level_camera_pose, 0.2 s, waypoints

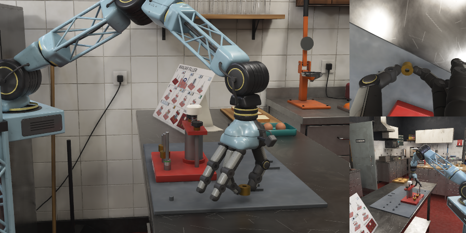R 178 407 1114, 0 100 0, -86 0 -50, 26, tips 0 -27 175, 30 112 167, 0 22 177, -30 112 167. Base. Camera 465, 0 20 98, 100 0 0
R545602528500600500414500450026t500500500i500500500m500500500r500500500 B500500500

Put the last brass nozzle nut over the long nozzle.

R538594534501600500417501444011t500512496i500494504m500482494r500492505
